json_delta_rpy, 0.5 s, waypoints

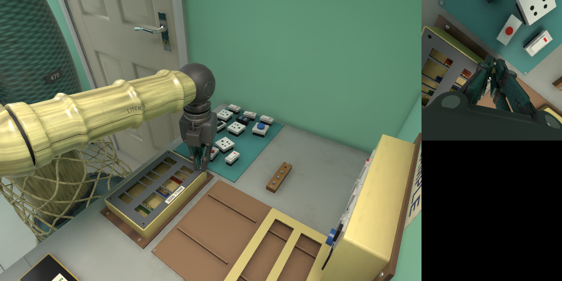R 699 -40 839, 0 2 -100, 99 12 0, 8. Camera 924 -485 1321, -31 70 -64, 93 37 -4

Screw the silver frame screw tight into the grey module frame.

{"arm": {"position": {"x": 15.9, "y": -6.5, "z": 0.7}, "rotation": {"roll": -0.1, "pitch": -0.5, "yaw": -59.0}, "grip": 0.00}}
